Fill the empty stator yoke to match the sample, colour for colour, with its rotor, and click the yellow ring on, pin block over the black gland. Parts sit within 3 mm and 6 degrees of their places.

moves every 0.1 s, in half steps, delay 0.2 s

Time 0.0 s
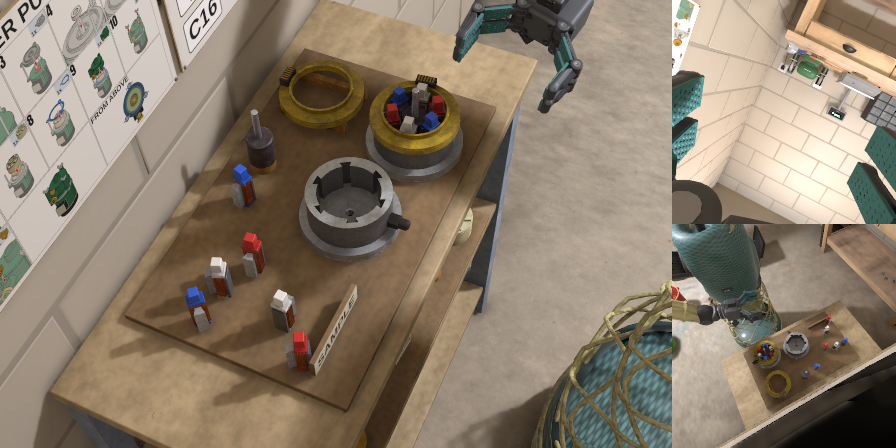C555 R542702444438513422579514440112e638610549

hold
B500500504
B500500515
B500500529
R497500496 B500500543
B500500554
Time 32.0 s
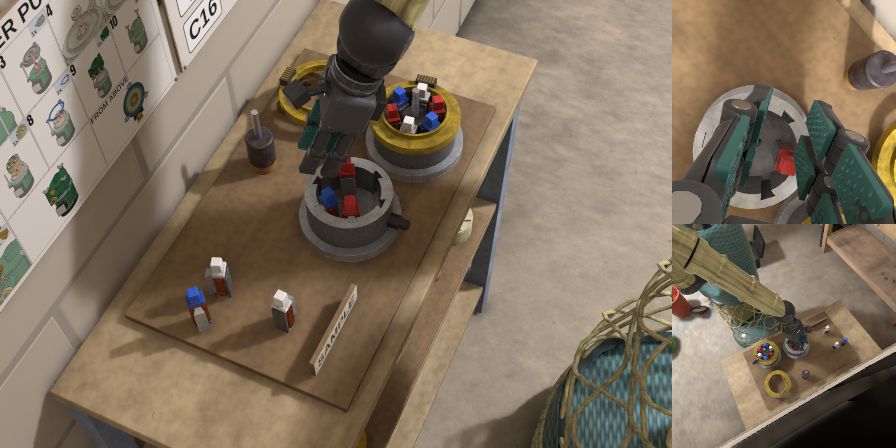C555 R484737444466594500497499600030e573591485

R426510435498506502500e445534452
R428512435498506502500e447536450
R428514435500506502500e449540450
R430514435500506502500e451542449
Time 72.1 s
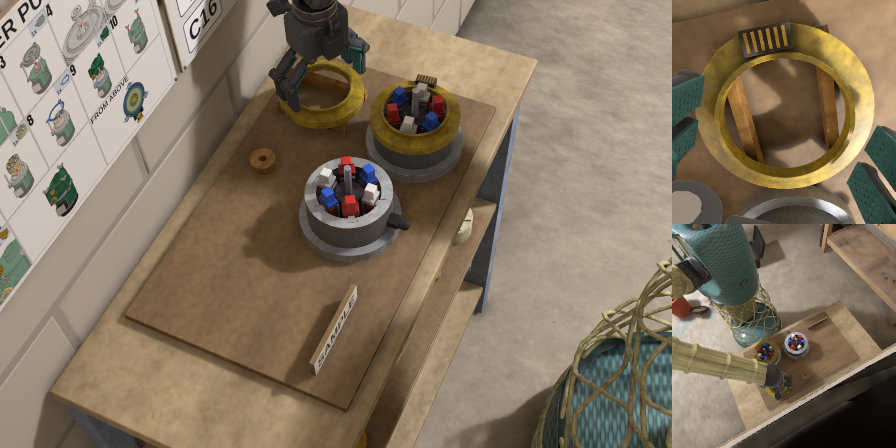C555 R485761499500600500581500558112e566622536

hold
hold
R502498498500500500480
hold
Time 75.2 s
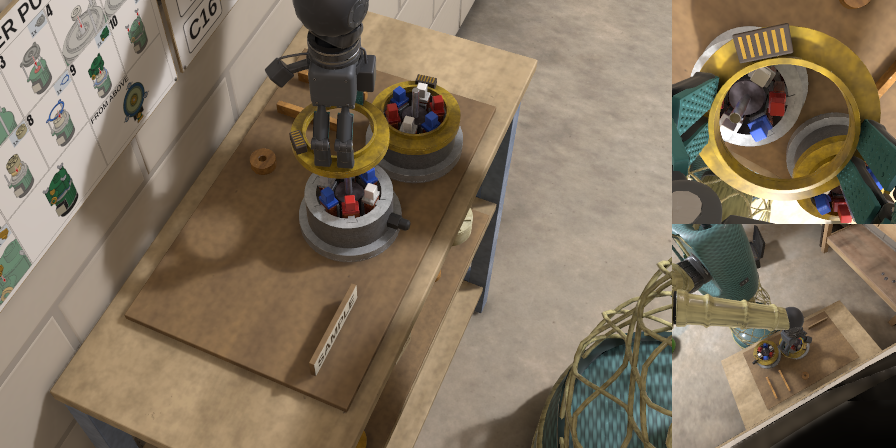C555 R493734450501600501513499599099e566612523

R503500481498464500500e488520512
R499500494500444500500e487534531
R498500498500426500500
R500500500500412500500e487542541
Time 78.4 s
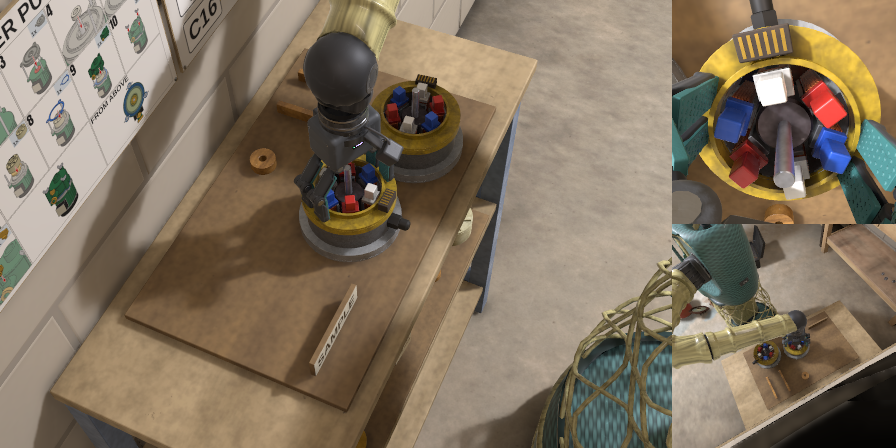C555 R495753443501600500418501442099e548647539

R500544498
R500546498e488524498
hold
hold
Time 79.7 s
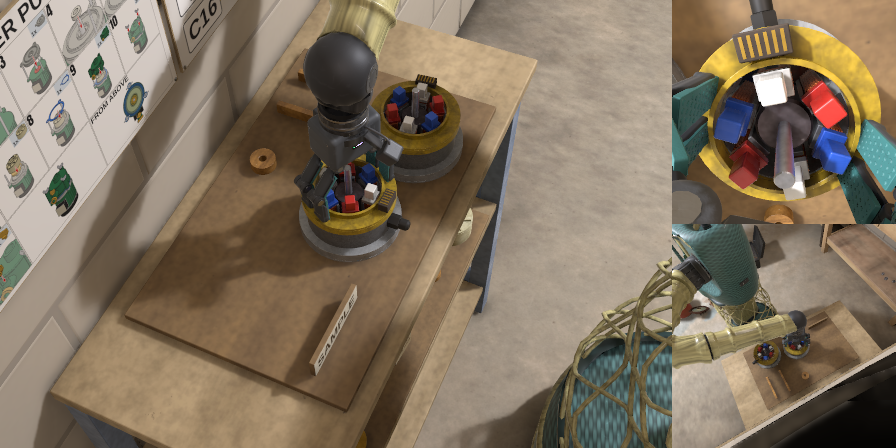C555 R495753443501600500418500442099e549647539

hold
hold
hold
hold
hold
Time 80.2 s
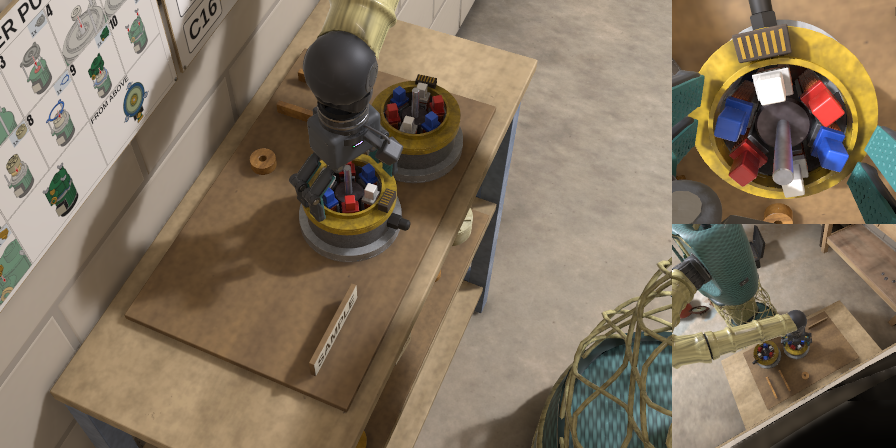C555 R495753442501600500418500442112e549647539

R502490500
R502476500500500502500e509492505
R500452500499500506500e520482511
R502432500498500512500e533466515
R510416500497500519500e546456521
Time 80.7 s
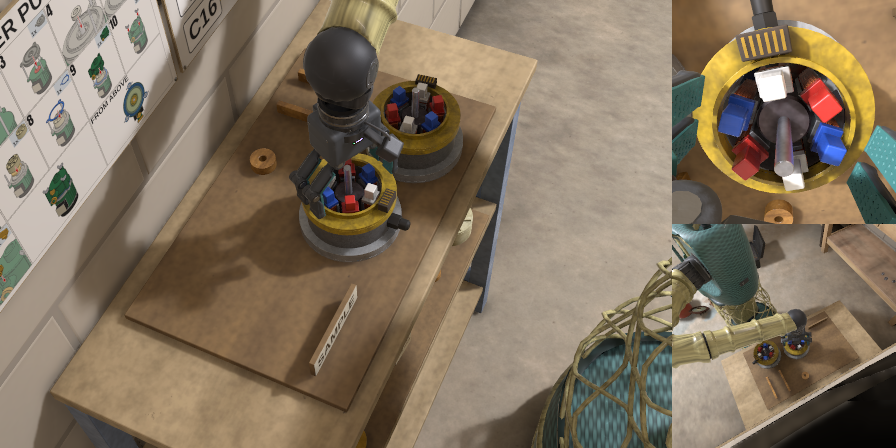C555 R495750442500600500418500442112e550646539

R518410501498500523500e555454525
R531410503498500523500e564454530
R539416506497500521500e568458531
R536434506497500517500e557470527
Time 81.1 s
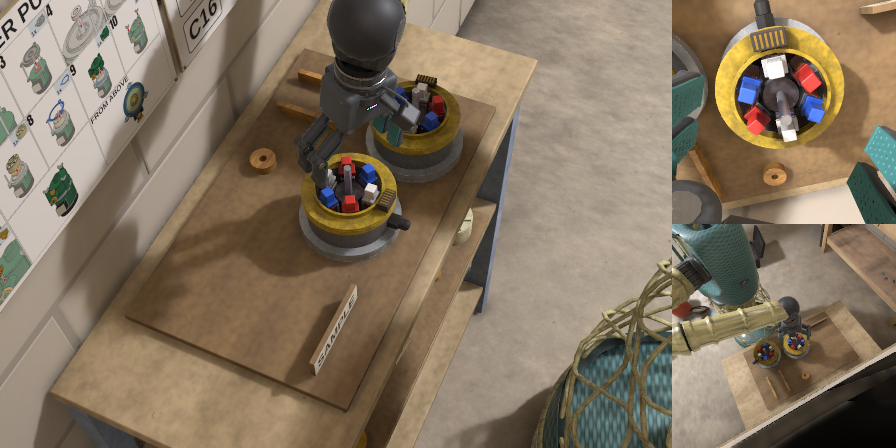C555 R497733443487599498419488443112e559637544

R523456504498500511500e537482518
R510482500499500504500
hold
hold
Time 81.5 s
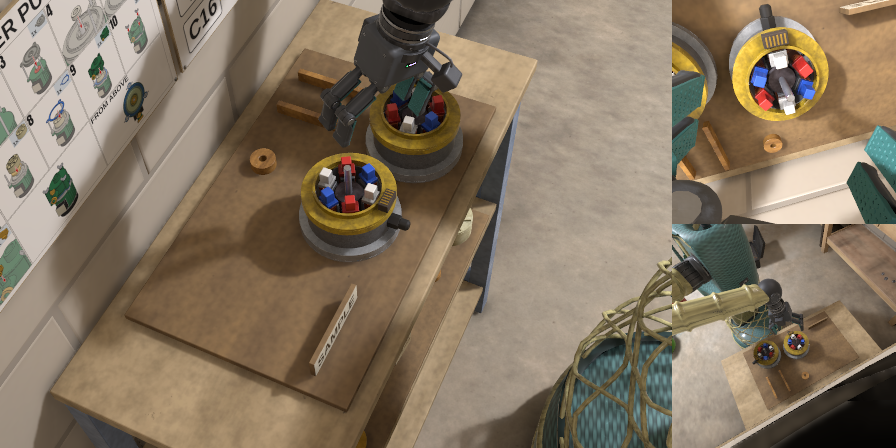C555 R504718444473596496422476443112e572630550

hold
hold
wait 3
R500498498
hold
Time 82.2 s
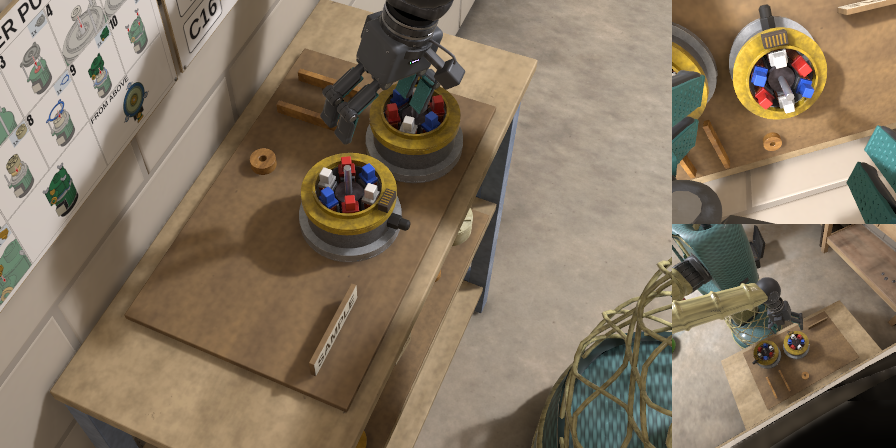C555 R504718444474596496421476443112e572630550

hold
R502500500
hold
R500500500
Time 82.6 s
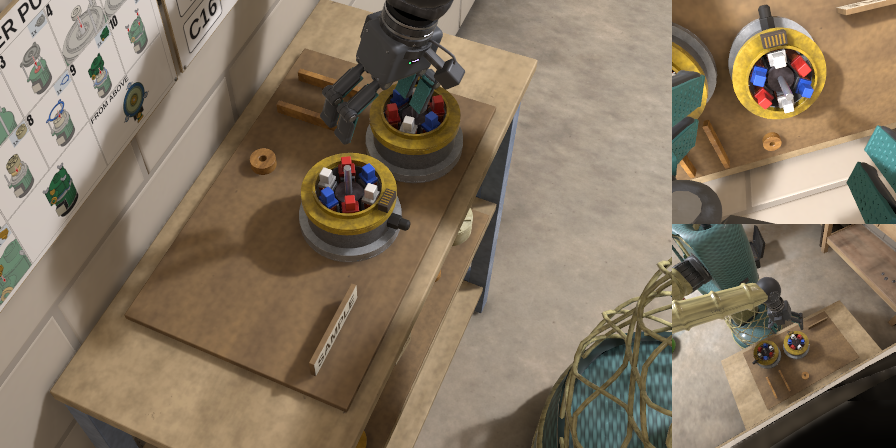C555 R504718444474596496421476443112e572630550

hold
hold
hold
hold
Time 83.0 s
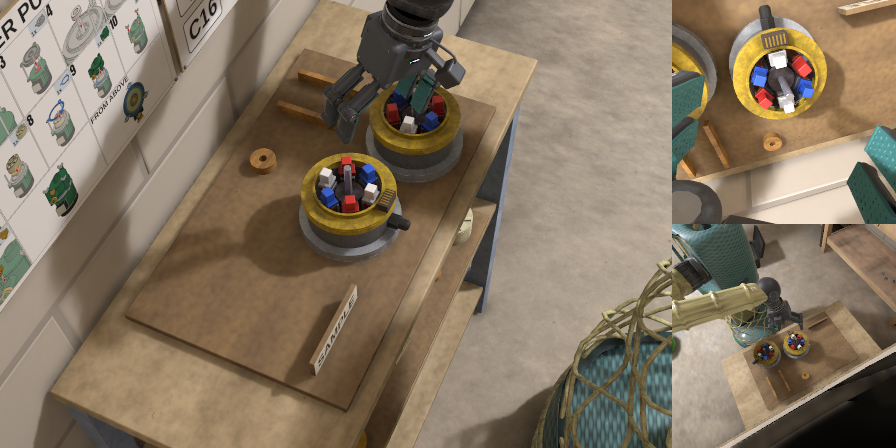C555 R504718444474596496421476443112e572630550

done
